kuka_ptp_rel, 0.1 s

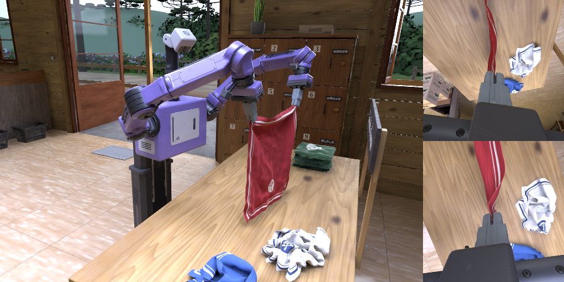R joints 124 34 85 67 -12 -119 -10, 558 -150 1208, 7 39 -92, 100 0 7, 2. L joints 149 29 36 65 16 -108 127, 560 226 1208, 6 -39 -92, 96 -22 16, 2. Torso joints 697. Base. Camera 1024 -1007 1414, -57 77 -29, 80 60 2

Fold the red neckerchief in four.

R: PTP_REL {A1 -0.12, A2 0.96, A3 -0.10, A4 1.79, A5 -0.63, A6 1.02, A7 -0.03}
R: GRIP(0.0)
L: PTP_REL {A1 0.74, A2 0.82, A3 -0.42, A4 1.95, A5 -0.91, A6 1.32, A7 -0.46}
L: GRIP(0.0)
